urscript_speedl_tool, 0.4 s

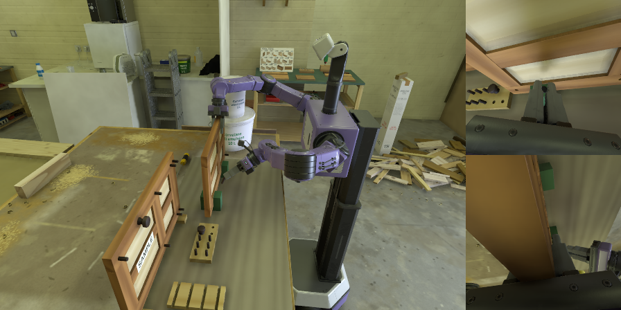R -73 582 1208, -4 92 -38, 99 0 -10, 28. L -24 697 999, -82 56 -11, 17 43 89, 8. Base. Camera 866, 0 51 86, 100 0 0

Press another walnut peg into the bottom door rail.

speedl(in_tool([0.000, 0.000, 0.000, 0.00, 0.00, 0.00]), a=5) # right
rq_move(206) # right
speedl(in_tool([0.087, 0.162, -0.065, 0.11, 0.54, 0.47]), a=5) # left
rq_move(255) # left
set_base([0.000, 0.000, 0.000])
